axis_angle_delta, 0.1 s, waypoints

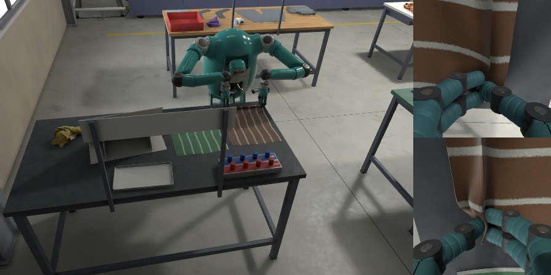R 325 -122 20, 0 0 -100, 100 0 0, 0, tips 0 -5 146, 12 10 147, -12 10 146. L 333 134 22, -2 -1 -100, -100 0 2, 0, tips 0 6 145, 12 -6 147, -12 -5 144. Base. Camera 2098 -619 1214, -77 17 -62, 19 98 3

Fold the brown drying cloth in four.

right position: -0.5 -0.1 2.1; rotation: -0.09 0.52 0.85 0.5; thumb: 0.0 2.9 -1.9; index: 0.0 -2.4 -1.2; middle: 0.0 -2.2 -1.1
left position: -0.5 0.0 1.8; rotation: 0.75 -0.65 -0.09 0.5; thumb: 0.0 -2.6 -1.6; index: 0.0 2.4 -1.3; middle: 0.0 1.6 -0.8
base: -0.1 0.0 0.0
